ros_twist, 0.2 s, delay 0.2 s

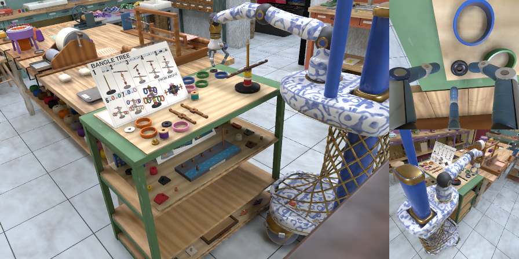R 709 55 907, 0 1 -100, 58 81 1, 61, tips 0 -38 140, 33 19 140, -33 19 140. Base. Camera -639 1311 1560, 68 -53 -51, -65 -76 -7

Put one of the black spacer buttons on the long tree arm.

twist: {linear: {x: -0.001, y: -0.004, z: -0.069}, angular: {x: 0.00, y: 0.00, z: 0.00}}
gripper: {position: 0.061}
thumb: {thumb_x: 0.000, thumb_y: 0.000, thumb_z: 0.000}
index: {index_x: 0.000, index_y: 0.000, index_z: 0.000}
middle: {middle_x: 0.000, middle_y: 0.000, middle_z: 0.000}
cmd_vel: {linear: {x: 0.000, y: 0.000}, angular: {z: 0.00}}
